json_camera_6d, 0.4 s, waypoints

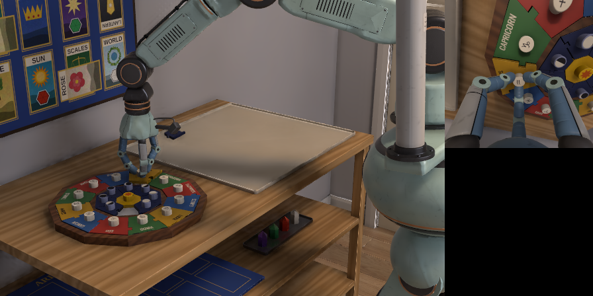R -197 52 1651, 1 93 38, -69 28 -67, 16, tips 0 -16 146, 14 8 146, -14 8 146. Base. Camera 707, -1 -93 -37
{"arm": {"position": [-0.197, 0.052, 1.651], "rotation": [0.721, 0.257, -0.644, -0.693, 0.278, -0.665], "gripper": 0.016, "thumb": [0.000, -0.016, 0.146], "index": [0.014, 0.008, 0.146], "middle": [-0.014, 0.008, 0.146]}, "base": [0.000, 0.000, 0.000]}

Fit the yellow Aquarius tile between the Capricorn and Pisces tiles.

{"arm": {"position": [-0.197, 0.058, 1.654], "rotation": [0.718, 0.253, -0.649, -0.696, 0.281, -0.660], "gripper": 0.001, "thumb": [0.000, -0.004, 0.141], "index": [-0.001, 0.000, 0.138], "middle": [0.001, -0.001, 0.138]}, "base": [0.000, 0.000, 0.000]}
